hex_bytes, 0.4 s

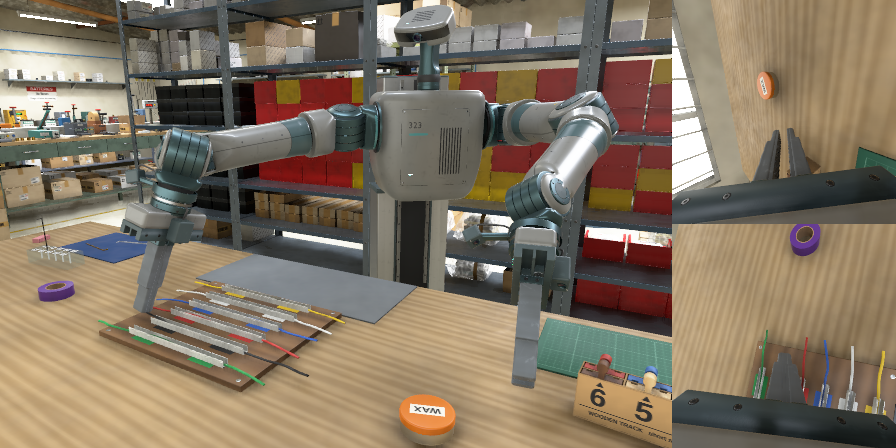R -323 318 724, -32 94 -11, 46 26 85, 0. L 216 307 489, -29 64 -71, 25 77 59, 13. Camera 350, 0 25 97, 100 1 0

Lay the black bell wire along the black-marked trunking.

96182D8AE7ED6D683FFFF8048017FA800800800E5F
